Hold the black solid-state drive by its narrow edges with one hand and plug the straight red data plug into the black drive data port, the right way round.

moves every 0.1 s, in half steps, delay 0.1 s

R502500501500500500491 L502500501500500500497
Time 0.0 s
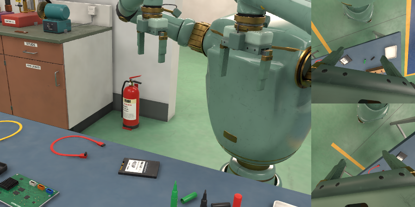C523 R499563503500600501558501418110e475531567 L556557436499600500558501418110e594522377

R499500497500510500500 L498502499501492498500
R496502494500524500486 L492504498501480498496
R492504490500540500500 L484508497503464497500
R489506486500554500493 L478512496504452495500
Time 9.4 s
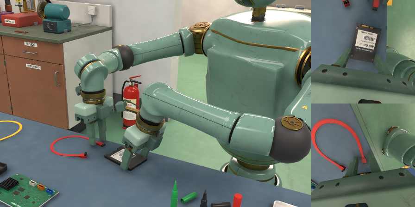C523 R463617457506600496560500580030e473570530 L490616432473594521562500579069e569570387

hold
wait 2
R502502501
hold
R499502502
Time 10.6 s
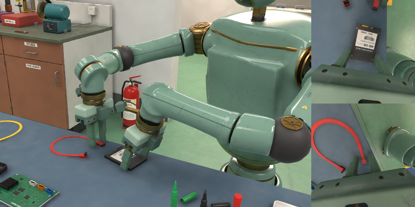C523 R463618456506600496560500580030e473570529 L490616432473594521562500579069e569570387

hold
hold
hold
hold
hold
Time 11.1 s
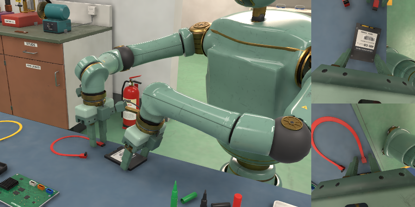C523 R463618456506600496560500580014e473570529 L490616432473594521562500579069e569570387

hold
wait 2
R509498495
R518498489
R522500486500502500500
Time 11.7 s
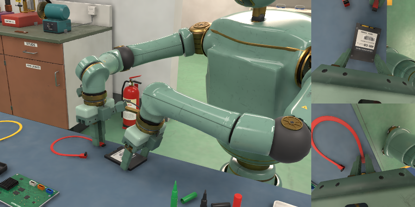C523 R465618455506600496560500580013e473570528 L490616432473594521562500579069e569570387

R521500488
R521500488500502500500
R519500487
R519500487500502500500
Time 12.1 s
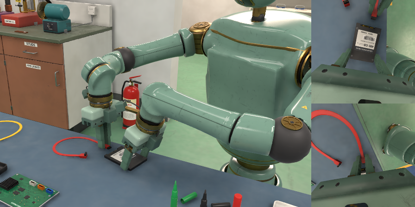C523 R470618452506600496561500579013e474571526 L490616432473594521562500579069e569570387

R518498489
R515498491
R510498493
R507500494
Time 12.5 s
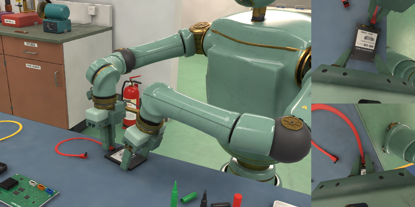C523 R472618450505600496561500579013e475571524 L490616432473594521562500579069e569570387

R510500493
R512500492
R516500490
R517500488e501496494
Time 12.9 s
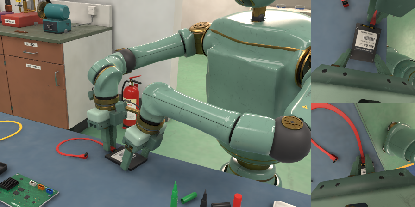C523 R473618449505600496562500579013e475571523 L491616432474594520562500578069e569570387

R517500488e499492493
R516500490
hold
R506500496
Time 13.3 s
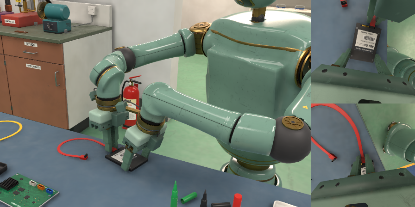C523 R474618448504600497562500579013e475570522 L491616431474594520562500578069e569570386

R501500503
R496500505
R492500507
L499502502
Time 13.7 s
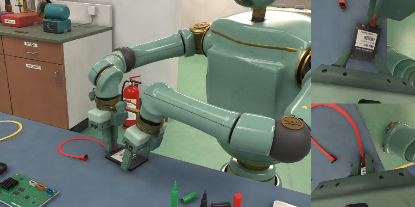C523 R474618449506600496561500579013e474570523 L490616432474594520562500579069e569570387

R496500505
hold
hold
R499500502499500502517 L503500499501500498519
R502500501
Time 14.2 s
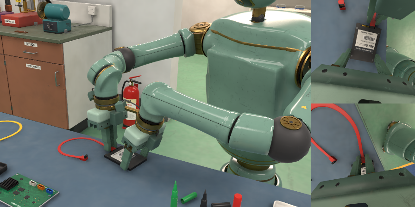C523 R474618449506600495561500579018e474570524 L490616432474594520562500578071e568570387

R503500499502500501500 L503498499
R501498498
R500490500 L503490499
R501478503 L505480498
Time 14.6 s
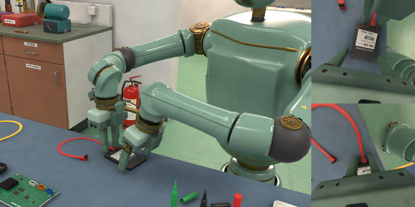C523 R474617449506600496561500579030e474569523 L491615432474594521562500578088e569570387

R501458503 L506460496
R499440502 L510442493
R499426502 L512428492
R498424504 L513428491
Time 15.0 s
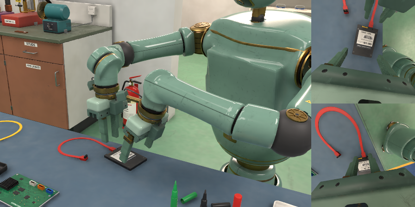C523 R473606449505600496562500579030e473562523 L492604430474594521562500579088e569563385

R499436502 L510438492
R499454502 L507454494
R502474501 L503474497
hold
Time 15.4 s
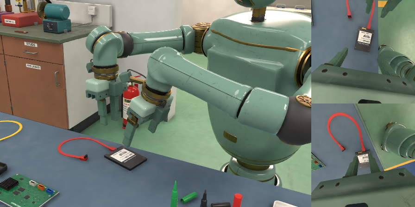C523 R473596450505600496562500579030e472556523 L494594429474594521562500578088e570558383

hold
hold
hold
hold
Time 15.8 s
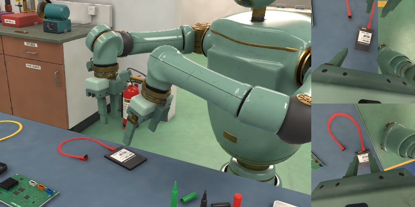C523 R473595450506600496562500579030e472556523 L494594429474594521562500578088e570557383

hold
hold
hold
hold
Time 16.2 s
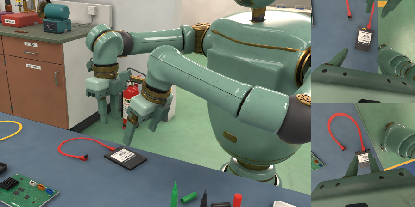C523 R473595450506600496562500579030e472556523 L494594429474594521562500578088e570557383

done
